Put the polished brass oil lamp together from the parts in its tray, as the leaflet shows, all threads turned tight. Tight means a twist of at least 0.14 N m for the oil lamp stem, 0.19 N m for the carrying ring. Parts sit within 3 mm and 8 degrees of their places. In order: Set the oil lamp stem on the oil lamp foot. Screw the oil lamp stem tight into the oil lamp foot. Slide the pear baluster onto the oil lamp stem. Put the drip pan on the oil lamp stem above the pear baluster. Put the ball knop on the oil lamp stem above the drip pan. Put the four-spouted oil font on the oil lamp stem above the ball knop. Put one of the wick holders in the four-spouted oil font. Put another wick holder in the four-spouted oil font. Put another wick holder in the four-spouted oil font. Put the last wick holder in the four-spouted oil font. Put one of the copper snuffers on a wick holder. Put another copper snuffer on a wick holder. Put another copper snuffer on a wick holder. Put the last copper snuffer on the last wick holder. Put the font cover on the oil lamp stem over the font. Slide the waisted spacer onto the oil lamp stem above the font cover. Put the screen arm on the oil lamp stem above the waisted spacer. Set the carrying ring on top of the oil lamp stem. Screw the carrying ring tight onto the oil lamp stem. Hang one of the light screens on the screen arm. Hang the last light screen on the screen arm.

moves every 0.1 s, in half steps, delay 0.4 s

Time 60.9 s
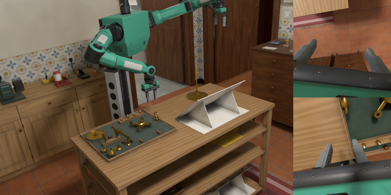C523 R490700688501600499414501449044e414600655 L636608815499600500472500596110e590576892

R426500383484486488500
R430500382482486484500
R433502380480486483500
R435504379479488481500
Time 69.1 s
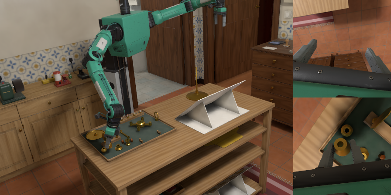C523 R428713588466594506518500598036e414610656 L636608814499600500472500596110e590576892

R503492510500560500500
R503492510500556500500
R503492510502550500500
R503492508502546500500
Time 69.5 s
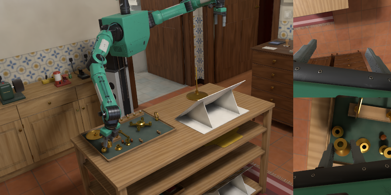C523 R428713590474594522564500577036e419616657 L636608814499600500472500596110e590576892

R503492508502542502500
R503492508500538502500
R503494508500536500500
R499492506502534500500
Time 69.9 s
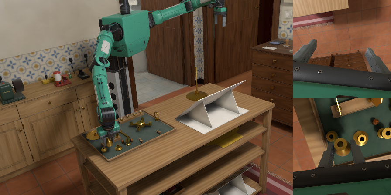C523 R429712591485594532590499544036e423621658 L636608814499600500472500596110e590576892

R501492508502532500500e521518505
R503492508502528500500e496500501
R501492508502526500500e488496498
R501492508502526500500e488496500
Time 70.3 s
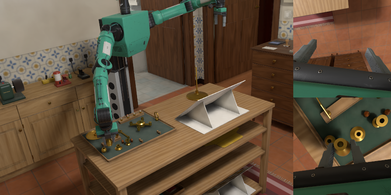C523 R430711592494593535599500516036e425624659 L636608814499600500472500596110e590576892

R501492506502526500500e488496502
R501494506500524500500e490494497
R503494506500522500500e488494498
R503492504502520498500e486492500
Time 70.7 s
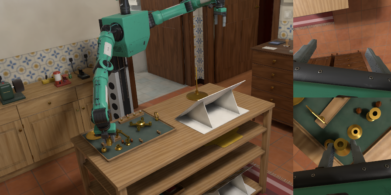C523 R430711592502593537600500495036e426626659 L636609814499600500472500596110e590577892

R501492504502520498500e486494498
R501492504502520500500e488494500
R501492504500520500500e484494498
R503494506500518498500e484496498
